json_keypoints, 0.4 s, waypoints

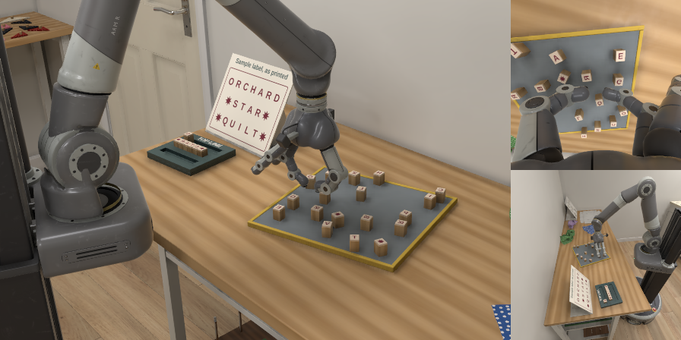R 504 13 76, -1 2 -100, -49 87 3, 20, tips 0 -23 158, 30 125 157, 0 21 161, -30 125 157. Base. Camera 45 -1201 748, 24 87 -44, 95 -30 -5
{"arm": {"points": [505.1, 10.3, 196.2, 513.5, -4.7, 75.7, 493.6, 30.5, 76.8], "thumb": [0.0, -22.9, 157.6], "index": [30.3, 124.9, 156.7], "middle": [0.0, 20.9, 160.6], "ring": [-30.3, 124.7, 156.9]}, "base": [0.0, 0.0, 0.000]}

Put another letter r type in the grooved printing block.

{"arm": {"points": [510.1, -4.3, 189.4, 522.1, -18.9, 69.1, 496.3, 12.9, 69.7], "thumb": [0.0, -23.1, 157.6], "index": [30.3, 124.9, 156.5], "middle": [0.0, 21.0, 160.5], "ring": [-30.3, 124.3, 157.9]}, "base": [0.1, 0.0, 0.000]}
